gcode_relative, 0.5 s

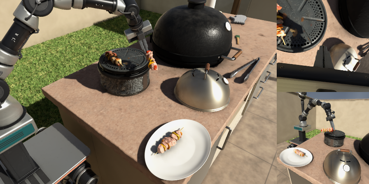R 703 -200 260, 43 0 -90, 75 -56 35, 2. Camera -66 -810 743, 60 52 -61, 65 -76 -1

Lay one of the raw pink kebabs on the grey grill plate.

G91 G1 X40.7 Y114.6 Z-2.9 A0.3 B0.8 C14.2 S0.2
